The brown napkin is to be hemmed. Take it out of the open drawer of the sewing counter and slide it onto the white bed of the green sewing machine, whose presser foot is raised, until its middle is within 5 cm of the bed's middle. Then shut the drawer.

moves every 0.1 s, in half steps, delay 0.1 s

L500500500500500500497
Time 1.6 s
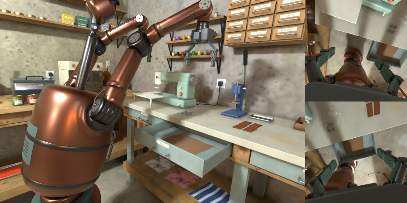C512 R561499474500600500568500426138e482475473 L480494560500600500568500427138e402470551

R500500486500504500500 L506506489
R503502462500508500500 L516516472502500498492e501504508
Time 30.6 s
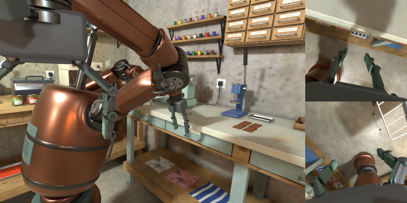C512 R465532308500600500410500457138e513504374 L543584473525594523568500427069e455509512

hold
hold
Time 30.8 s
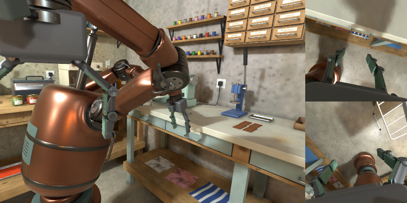C512 R465532308500600500410500457138e513504374 L543584473525594523568500427080e455508512

hold
hold
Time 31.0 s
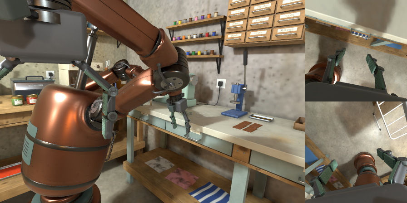C512 R465532308500600500410500457138e513504374 L543584473525594523568500427080e455508512

hold
hold
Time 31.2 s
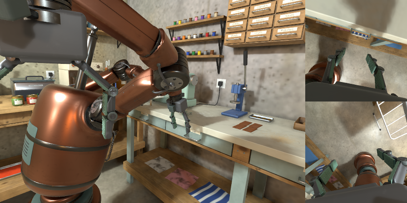C512 R465532308500600500410500457138e513504374 L543584473525594523568500427080e455508512

hold
hold
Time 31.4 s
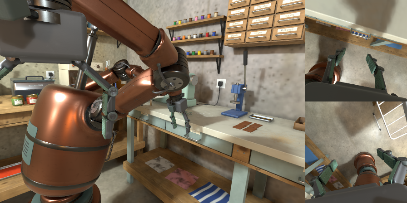C512 R465532308500600500410500457138e513504374 L543584473525594523568500427080e455508512

hold
hold
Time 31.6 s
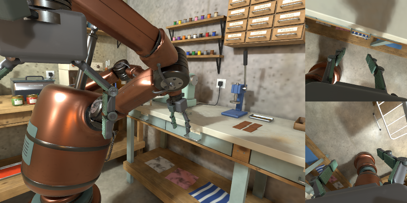C512 R465532308500600500410500457138e513504374 L543584473525594523568500427080e455508512

done
